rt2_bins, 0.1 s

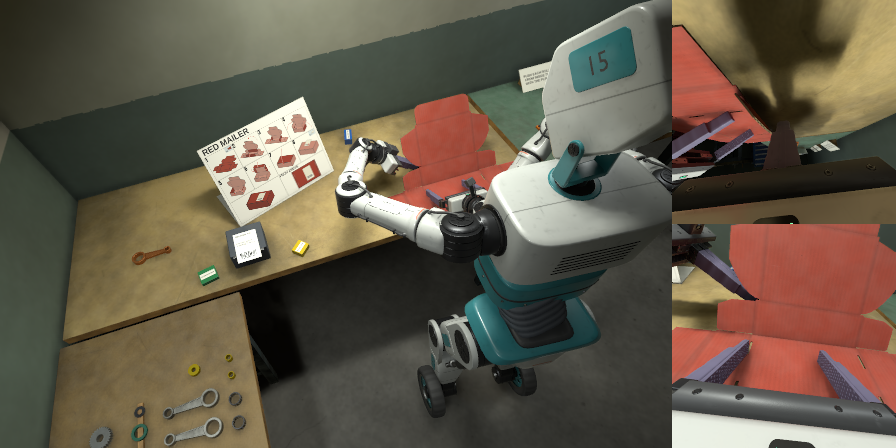R 478 47 819, 87 7 -49, 8 -100 0, 128. L 582 139 857, 10 -79 -60, 99 13 -1, 0. Base. Camera -380 553 1895, 60 -6 -80, -20 -98 -7

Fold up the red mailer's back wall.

0 128 128 128 128 128 128 0 133 129 126 129 128 129 255 128 128 128
